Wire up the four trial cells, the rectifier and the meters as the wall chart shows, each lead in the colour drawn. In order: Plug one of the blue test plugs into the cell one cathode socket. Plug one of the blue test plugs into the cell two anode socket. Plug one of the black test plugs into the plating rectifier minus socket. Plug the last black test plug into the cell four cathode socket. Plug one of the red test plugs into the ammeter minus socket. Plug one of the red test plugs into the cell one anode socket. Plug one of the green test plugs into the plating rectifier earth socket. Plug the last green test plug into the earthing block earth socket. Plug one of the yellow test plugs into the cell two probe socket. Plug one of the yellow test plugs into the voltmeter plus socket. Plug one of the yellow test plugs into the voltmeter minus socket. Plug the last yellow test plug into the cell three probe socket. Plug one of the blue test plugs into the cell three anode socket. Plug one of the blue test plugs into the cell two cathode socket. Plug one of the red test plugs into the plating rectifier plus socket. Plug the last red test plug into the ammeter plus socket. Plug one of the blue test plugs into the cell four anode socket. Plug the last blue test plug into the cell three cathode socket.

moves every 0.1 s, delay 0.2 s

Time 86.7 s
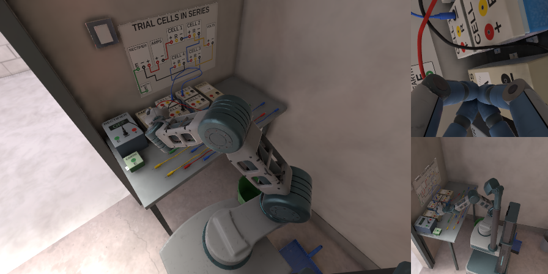C550 R444643401469551580441556441003t500487657i508500657m500508657r487500657e511569317 E466550

R500501500t500515492i478500485m500478485r524500485
hold
hold
hold
R500502500500499501500
R500505499500499502500
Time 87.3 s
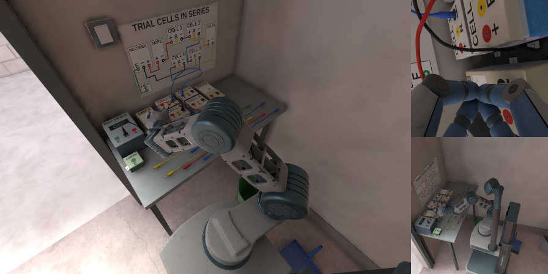C550 R444646402469549582443560443004t500486657i508500657m500509657r487500657e508571319 E466550

R501505499e498498503
R501504499e496496505
R499503500
R500503500
R500503500
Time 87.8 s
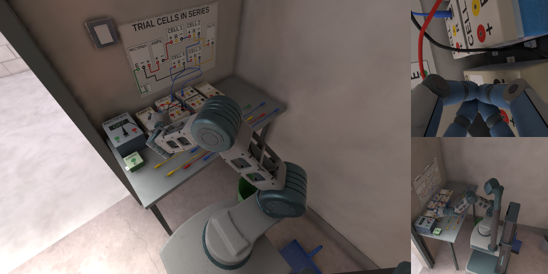C550 R444648401467548581443558443004t500486657i508500657m500509657r487500657e507570320 E466550

R500503500e495498504
R500503500e496496504
Re497498503
R500502500t500518489i472500480m500472481r528500481
Rt500521486i468500475m500468476r533500476
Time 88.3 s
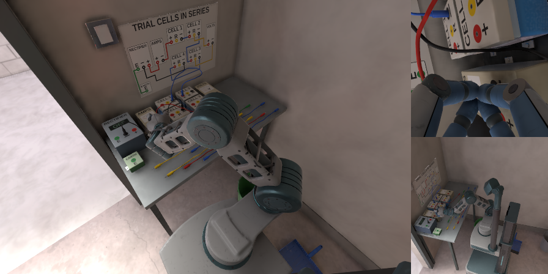C550 R444649401467548582443559443004t500486657i508500657m500509657r487500657e505570321 E466550

Rt500524483i464500470m500464471r537500471
R500502500499500500500t500527481i461500465m500461466r540500466
Rt500530478i458500460m500458461r544500461
Rt500531477i457500458m500457459r545500459
R501502500499500499500t500534474i454500453m500454454r548500454
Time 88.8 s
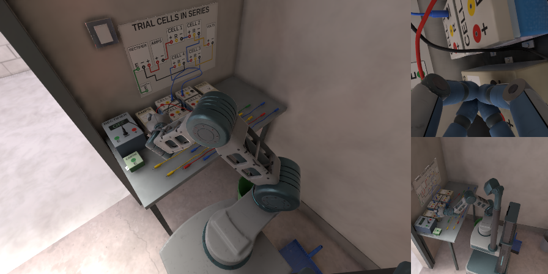C550 R444649402467548582442558443003t500486656i508500657m500509657r487500657e505569322 E466550

R501501499494500498500t500535472i453500449m500452450r549500450
R501500499489500496500t500536471i452500448m500452448r550500448e508483508
R501500498486499495500
R501500498487499495500
R501502497492499497500
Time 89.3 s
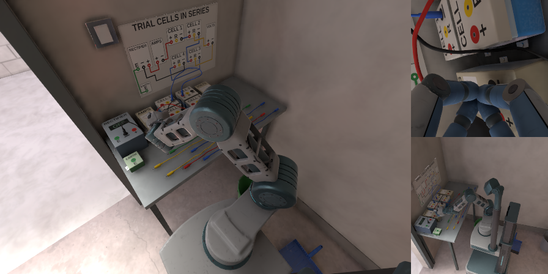C550 R444649401469557576444554437003t500487656i507500656m500508656r487500657e507566323 E466550

R500502498t500534473i454500452m500454452r548500452
R501505497
R501508497499500499500t500536471i453500448m500452448r550500448
R501510497
R500511498
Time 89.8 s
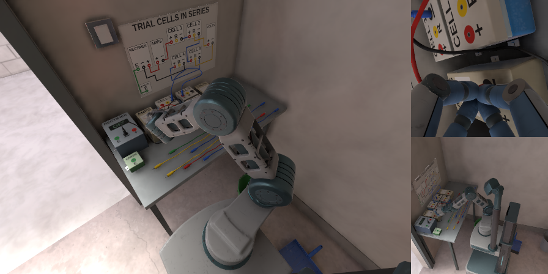C550 R444649401470564571447550432003t500486656i507500656m500508656r488500657e509563325 E466550

R501511498
R501511498
hold
hold
R501509499
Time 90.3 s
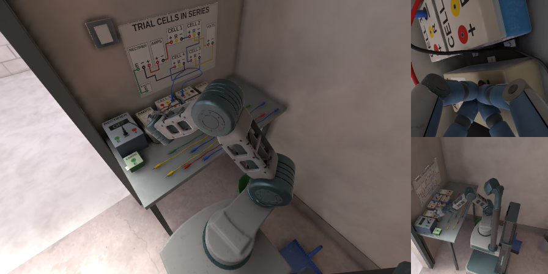C550 R444651400471564571447551432003t500486656i507500656m500508656r488500657e508564325 E466550

R501510499
R501507499
R500504499499500499500
R500502500
R500500500500500500500i453500449m500453449r549500449
Rt500528480i462500465m500462465r540500465
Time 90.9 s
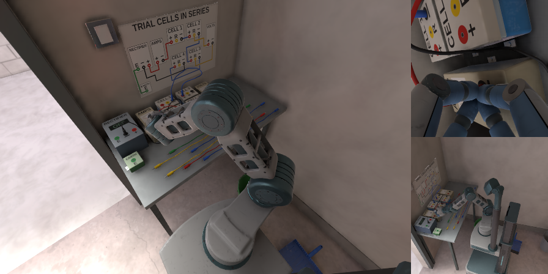C550 R444651400471564571447551433003t500486656i507500656m500508656r488500657e508564325 E466550

Rt500510493i487500489m500486489r517500488
Rt500497500i509500500m500507500r496500499
Rt500495501i511500501m500510501r493500501
Rt500495502r493500502
Rt500495502r493500502
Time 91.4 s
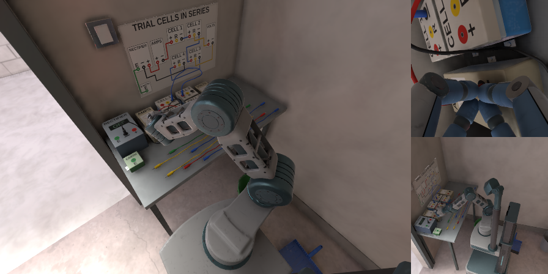C550 R444651400471564571447551432008t500485656i512500656m500512656r486500656e508564325 E466550

R499499501i505500502m500503501r496500501
Ri505500502r499500500
R500498500t500501500i505500502r502500500
R501496499t500499500i508500502m500503501r500500499
R503494493t500499499m500503500
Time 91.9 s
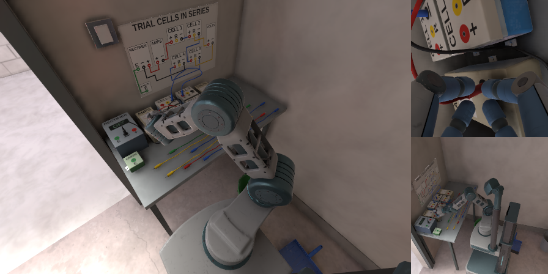C550 R444651400471564571446551433020t500479658i517500657m500518657r479500658e508564325 E466550

R505491487499501501500i503500500m500502500
R506486480496506504500i499500499r499500500
R508480478493511507500i498500499
R512475480489517511500
R518474488486523514500
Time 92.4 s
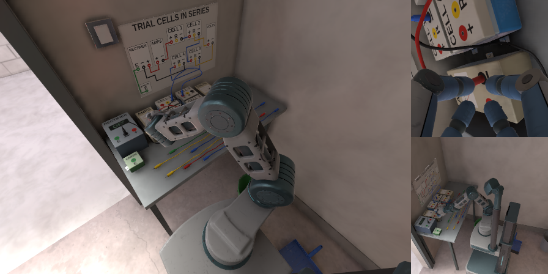C550 R446647395471565571443548433023t500479657i523500658m500521657r479500657e511561322 E466550

R527480502485528516500i499500500
R535487516484532517500
R542493527485534517500
R546497532486535516500
R547500535488536515500
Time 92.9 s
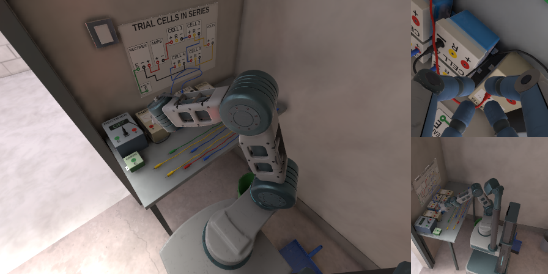C550 R461636394485577562407511464024t500479657i522500657m500521657r479500657e522555319 E466550

R548502537489537513500
R548503537491538512500
R547504537493538511500
R547505537495538510500
R548507537496539509500e498516531
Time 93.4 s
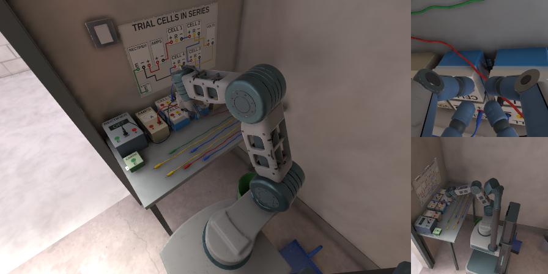C550 R486637413503587550406485531024t500479657i522500657m500521657r479500657e526556328 E466550

R547508537498540508500e495519535
R548509537499540506500e495519536
R547511537501540505500e493522540
R546513536502540504500
R543515533504536502500
